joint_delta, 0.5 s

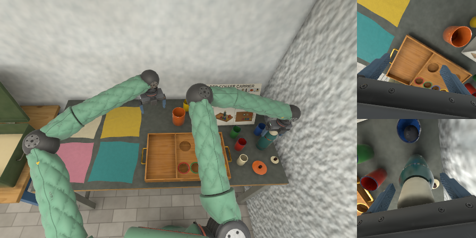R joints 113 4 98 112 -108 -74 -94, 432 -785 984, 0 0 -100, -31 -95 0, 99. L joints 105 13 -85 90 104 -98 78, 738 -146 1127, 0 0 -100, 0 -100 0, 110. Torso joints 573. Base. Camera 120 -42 1902, 53 -22 -82, -34 -94 3

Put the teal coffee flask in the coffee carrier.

R499501501499501500500460 B500500500
